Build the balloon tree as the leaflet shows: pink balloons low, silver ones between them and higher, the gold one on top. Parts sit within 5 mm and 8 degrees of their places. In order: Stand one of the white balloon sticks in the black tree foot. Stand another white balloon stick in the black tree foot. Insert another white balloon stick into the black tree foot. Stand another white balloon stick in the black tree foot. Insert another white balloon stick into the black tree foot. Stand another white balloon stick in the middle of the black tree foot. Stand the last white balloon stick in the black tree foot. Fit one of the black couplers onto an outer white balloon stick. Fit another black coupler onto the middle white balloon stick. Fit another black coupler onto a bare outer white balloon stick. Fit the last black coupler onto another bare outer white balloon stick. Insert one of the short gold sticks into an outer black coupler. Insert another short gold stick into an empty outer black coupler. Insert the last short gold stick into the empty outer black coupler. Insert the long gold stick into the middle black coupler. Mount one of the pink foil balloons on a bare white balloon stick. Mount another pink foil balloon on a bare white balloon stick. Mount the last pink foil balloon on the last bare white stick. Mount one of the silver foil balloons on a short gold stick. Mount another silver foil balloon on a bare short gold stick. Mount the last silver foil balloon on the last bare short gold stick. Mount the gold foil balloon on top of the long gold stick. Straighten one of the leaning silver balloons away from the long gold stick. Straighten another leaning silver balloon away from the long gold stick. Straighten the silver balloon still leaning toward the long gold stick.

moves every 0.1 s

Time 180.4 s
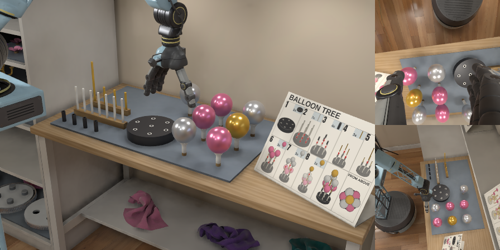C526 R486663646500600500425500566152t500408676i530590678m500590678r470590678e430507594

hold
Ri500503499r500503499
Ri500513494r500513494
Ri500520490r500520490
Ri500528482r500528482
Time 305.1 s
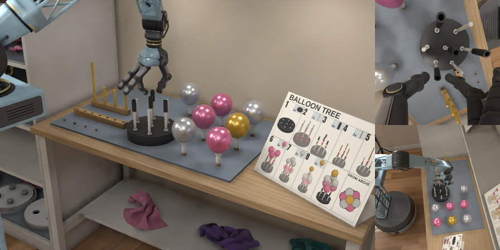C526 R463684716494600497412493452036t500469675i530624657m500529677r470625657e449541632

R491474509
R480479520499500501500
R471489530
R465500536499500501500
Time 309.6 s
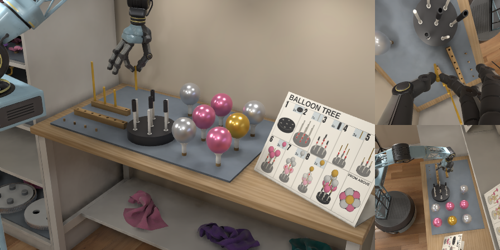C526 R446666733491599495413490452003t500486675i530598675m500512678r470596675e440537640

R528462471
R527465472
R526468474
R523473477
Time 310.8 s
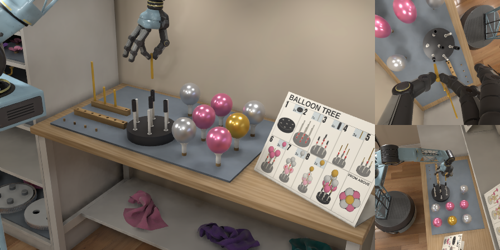C526 R463649716490599495413489452003t500486675i530595677m500512678r470595676e442525621

hold
hold
hold
hold
R500508500
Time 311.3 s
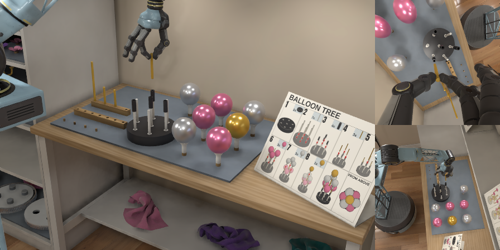C526 R463649716490599495413489452003t500486675i530595677m500512678r470595676e442525621

R500517499
R500524499500500501500
R500525500
R500520500
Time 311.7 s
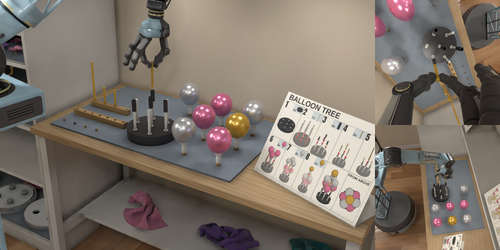C526 R463658716489599495413488452003t500486675i530595677m500512678r470595676e444529623

R500514500
R500509500
R500507500
R500504500
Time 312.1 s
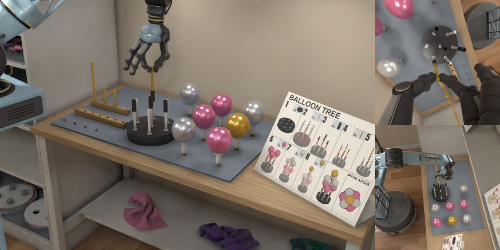C526 R463662716489599495413488452003t500486675i530595677m500512678r470595676e446532624

hold
hold
R500505499
R500510500
R500511500
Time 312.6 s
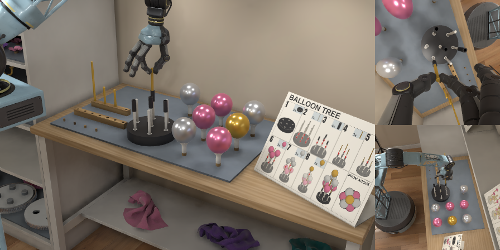C526 R463664716489599495413488452003t500486675i530595677m500512678r470595676e446533625

R500508500
R500504500
R500501500
hold
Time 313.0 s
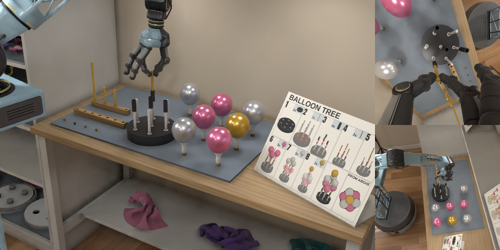C526 R463667716489599495413488452003t500486675i530595677m500512678r470595676e447534626

hold
Rt500510496m500483493
Rt500501500m500499500
Rt500499500m500501500
hold
Rt500499499m500500499
Rt500499499
Rt500495500i500502499m500504500r500502499
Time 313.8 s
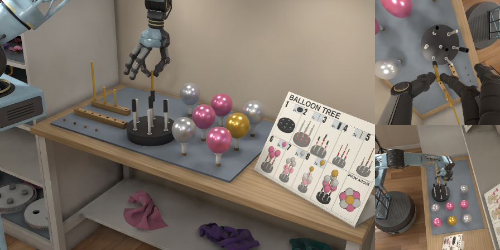C526 R463667716489599495413488452008t500483675i530595677m500515678r470595676e447534626

Rt500489501i500516491m500510500r500515492
Rt500486501i500519489m500513500r500517491
Ri500519488m500511500r500516490
Rt500494500i500515489r500515489
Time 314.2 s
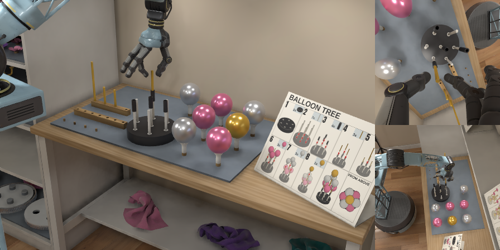C526 R463667716489599495413488452033t500471676i530614665m500527678r470612667e447534626

Ri500512491r500513490
Rr500509493
Ri500505496r500506496
R500496500
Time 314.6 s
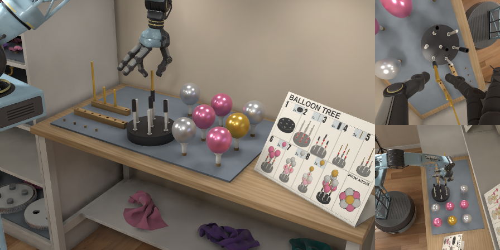C526 R463667716489599495413488452035t500470676i530624658m500529678r470624658e447534626

R500489500
R498480502
R494474505
R486477513
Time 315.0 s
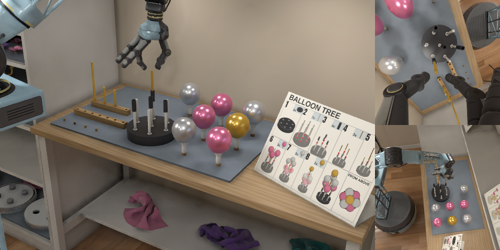C526 R462658717490599495413489452035t500470676i530625657m500529678r470624657e445530624

R475489523
R466503530500500500500
R462514533e494510528
R463520533e495515531
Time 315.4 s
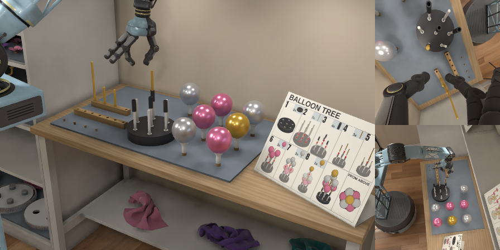C526 R448660729490599495413488452036t500470676i530625657m500529678r470624657e441531633

R464525533e493517533
R465528532e492519533
R465529531e491520533
R467531529500500499500e491522533
